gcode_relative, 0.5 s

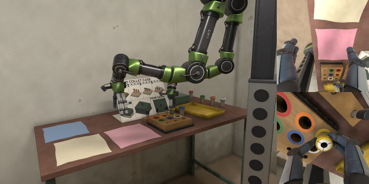R 391 46 71, -1 0 -100, 31 -95 -1, 25, tips 0 -21 145, 12 21 146, -12 22 146. L 466 492 193, 0 0 -100, 85 -53 0, 126, tips 0 75 145, 12 -74 147, -12 -74 147. Base. Camera -179 1237 474, 56 -80 -20, -82 -57 -4

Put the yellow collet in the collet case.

T1 G91 G1 X0.6 Y0.0 Z1.7 A0.0 B0.0 C0.0 S22.8
T1 M100 (thumb) 0.0 -5.1 1.6
T1 M100 (index) 0.0 3.7 0.5
T1 M100 (middle) 0.0 3.9 1.8
